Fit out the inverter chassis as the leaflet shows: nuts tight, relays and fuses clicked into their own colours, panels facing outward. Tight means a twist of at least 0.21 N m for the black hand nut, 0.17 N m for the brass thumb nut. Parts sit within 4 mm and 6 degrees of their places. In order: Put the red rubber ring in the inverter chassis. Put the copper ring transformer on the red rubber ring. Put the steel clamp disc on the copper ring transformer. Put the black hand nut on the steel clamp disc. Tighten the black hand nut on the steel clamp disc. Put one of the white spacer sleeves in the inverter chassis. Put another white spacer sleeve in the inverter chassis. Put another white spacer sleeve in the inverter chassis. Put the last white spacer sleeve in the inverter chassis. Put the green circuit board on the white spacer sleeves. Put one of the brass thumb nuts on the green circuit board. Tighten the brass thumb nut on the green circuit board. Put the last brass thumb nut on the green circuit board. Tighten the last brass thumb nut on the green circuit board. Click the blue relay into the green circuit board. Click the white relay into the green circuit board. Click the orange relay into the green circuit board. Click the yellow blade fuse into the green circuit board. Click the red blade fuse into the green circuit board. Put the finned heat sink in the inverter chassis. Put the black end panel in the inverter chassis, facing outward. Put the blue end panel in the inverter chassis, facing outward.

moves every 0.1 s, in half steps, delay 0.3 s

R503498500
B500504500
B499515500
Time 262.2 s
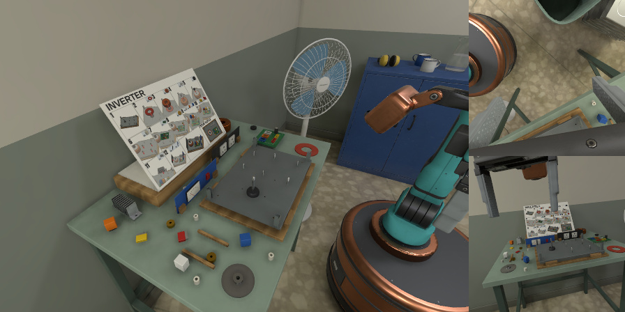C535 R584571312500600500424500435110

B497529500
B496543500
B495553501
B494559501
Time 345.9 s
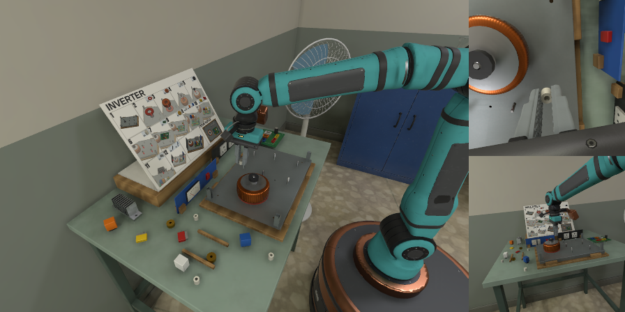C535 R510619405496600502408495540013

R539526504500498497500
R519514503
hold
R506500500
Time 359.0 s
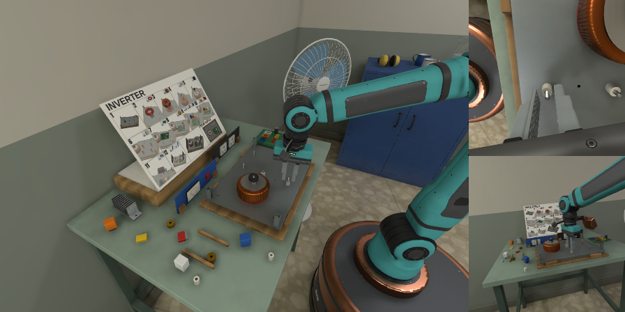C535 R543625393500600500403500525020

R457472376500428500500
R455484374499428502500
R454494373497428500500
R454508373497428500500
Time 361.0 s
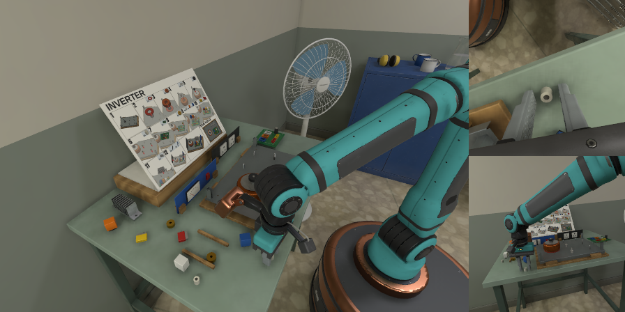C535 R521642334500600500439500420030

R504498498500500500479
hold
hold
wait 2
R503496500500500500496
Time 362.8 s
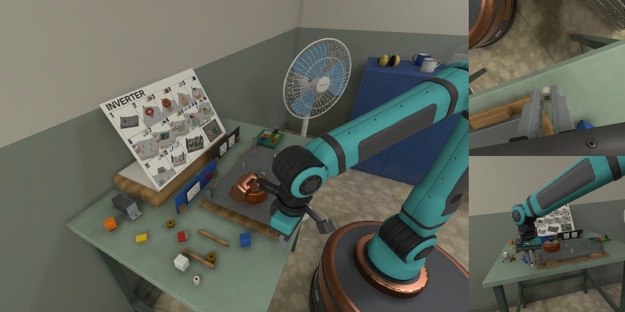C535 R535632344500600499441499420012

R554474652503494500500
R540478656
R530480661503496500500
R526484663503496500500
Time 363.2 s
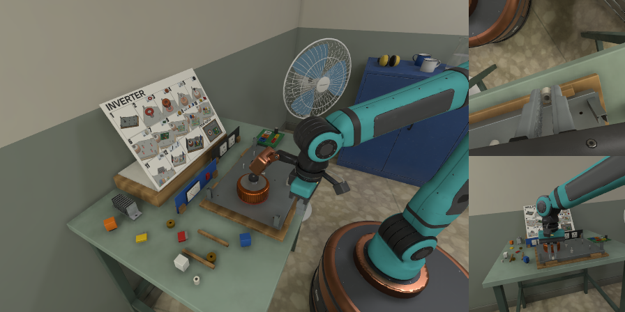C535 R547627367500600498443499418012

R525488661503496500500
R526490654503496500500
R526494641503496500500
R527498619503496500500
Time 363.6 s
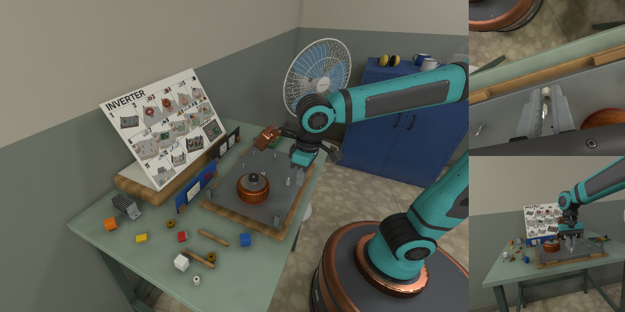C535 R551624393500600498445498417012

R526502596
R522504569
R516508546503498500500
R509506523
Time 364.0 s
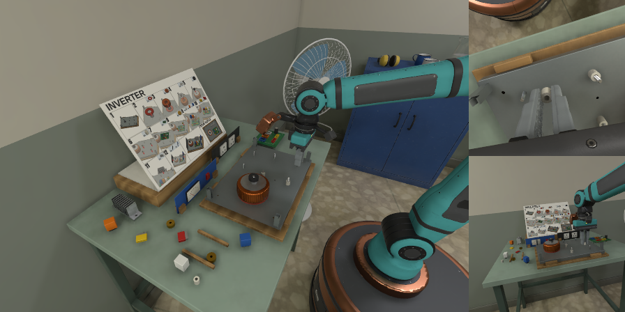C535 R555624414500600499446499416012

hold
hold
hold
hold
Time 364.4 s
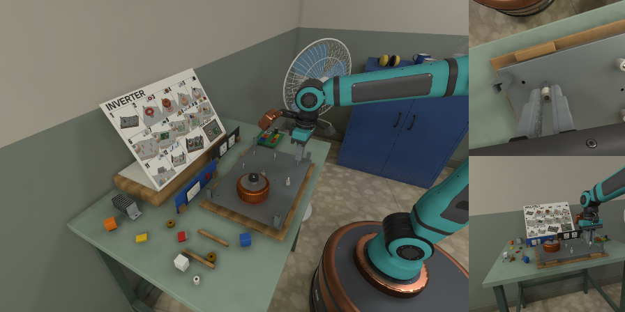C535 R557625420500600500447499415012

R502500501
R500504503
R500508503
R500510500
R501510498
R501512498
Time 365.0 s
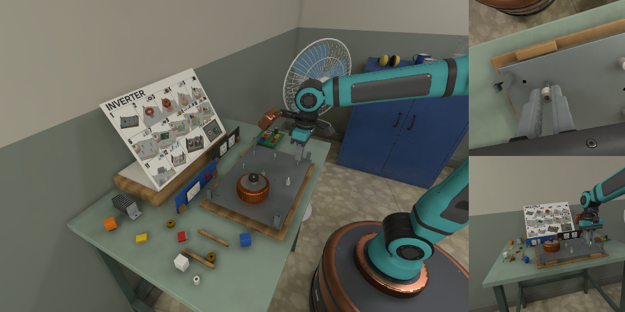C535 R557626421500600500447500415012

R501512498
R501512498
R501512498
R501512498
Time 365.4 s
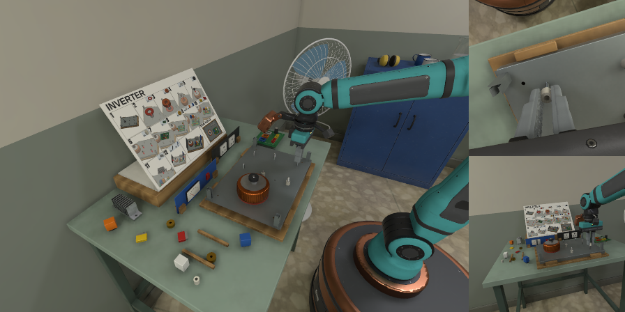C535 R557628420500600500447500415012

R501512498
R503512500
R503512500
R503510500
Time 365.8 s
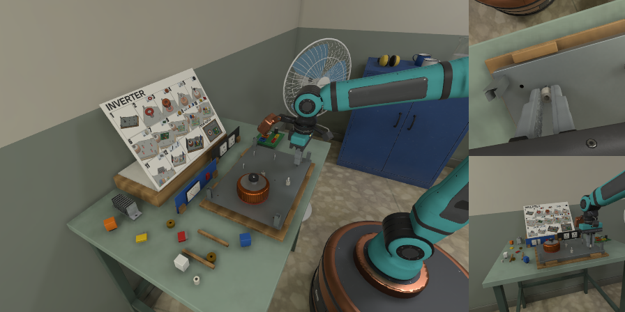C535 R557630420500600500447500415012

R501510498
R501510498
R501508498
hold
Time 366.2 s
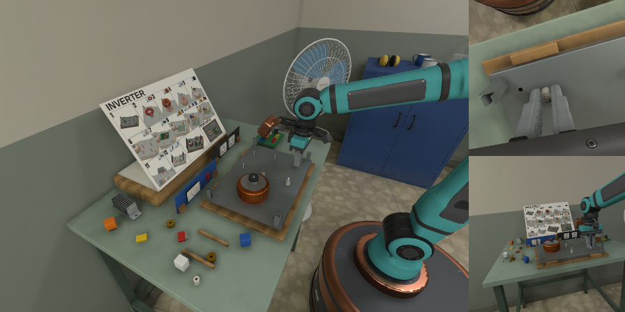C535 R557633420500600500447500415012

hold
hold
R503498500500500500514
R503498500500500500508
hold
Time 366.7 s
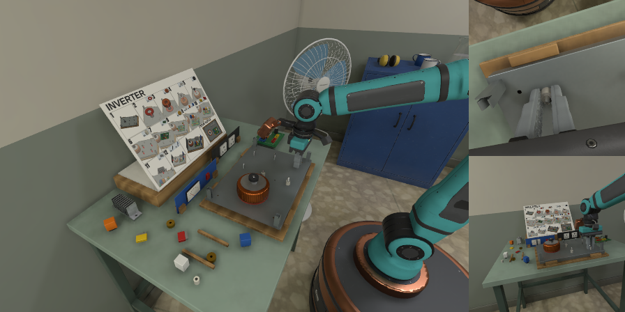C535 R557634420500600500447500415012

R500498500
hold
hold
R501498498
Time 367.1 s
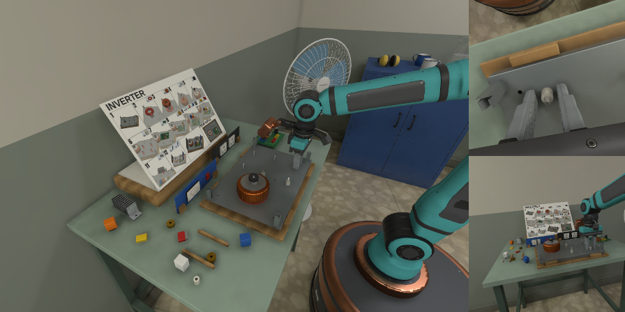C535 R557634420500600500447500415025

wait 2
R501478498
R501458493
R498442466
R492438433
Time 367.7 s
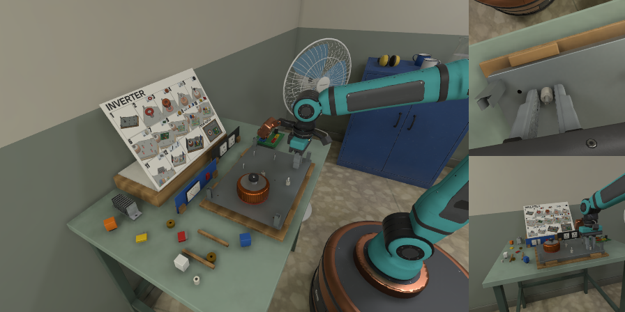C535 R557633420500600500447500415020

R476448393
R462458364500498500510
R442474347
R426482344
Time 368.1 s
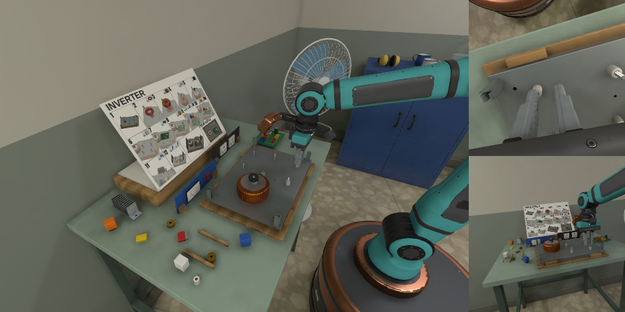C535 R555624412500600500447500415020

R410492351
R396498357
R387502365497498500500
R377504370
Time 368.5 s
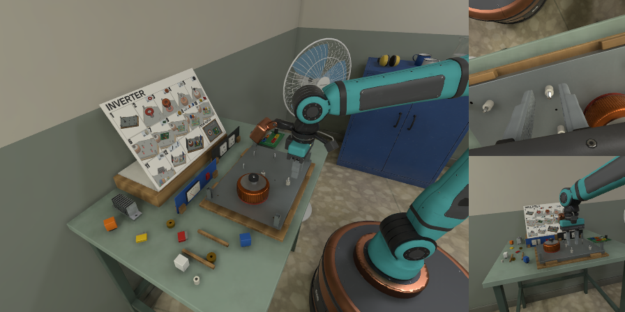C535 R544620387500600501448501415030

R372508376
R368510381
R367514385497498500500
R365516387
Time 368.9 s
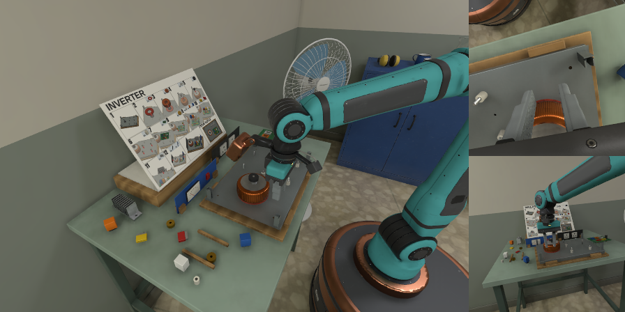C535 R525621365500600501449501414030

R366520389
R367522388499498502500
R373526387
R381530390
